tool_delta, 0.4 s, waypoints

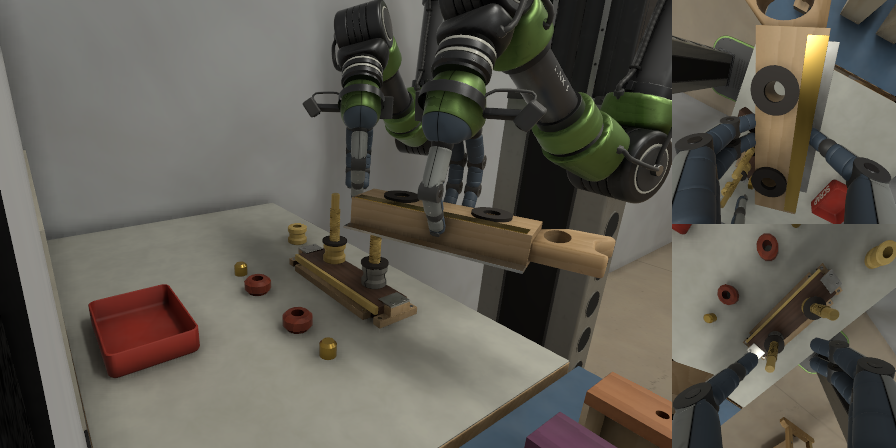R 37 170 661, -1 100 1, 5 -1 100, 57, tips 0 -37 145, 12 37 146, -12 36 146. L 132 152 481, 7 99 12, -55 14 -82, 51, tips 0 33 145, 12 -36 146, -12 -36 146. Base. Camera 1203, 1 34 94, 100 -2 0

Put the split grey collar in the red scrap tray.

R466474584501499500501t500500500i500500500m500501501 L536519497499499492485t500465486i500530491m500530491 B499500500
